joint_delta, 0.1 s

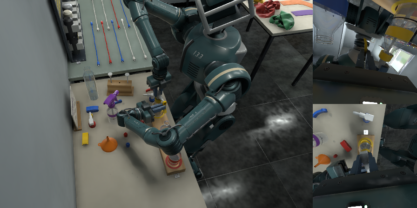R joints 122 6 -118 127 -76 53 5, 261 -6 187, 1 0 -100, -97 -24 -1, 20. L joints 69 25 -103 82 -29 101 -109, 256 63 160, -97 -20 -10, 21 -97 -11, 6. Torso joints 401. Base. Camera 522 753 1087, -20 -60 -78, -96 27 4

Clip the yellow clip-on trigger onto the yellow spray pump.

R500500500501499499501480 L498484504487502497506494
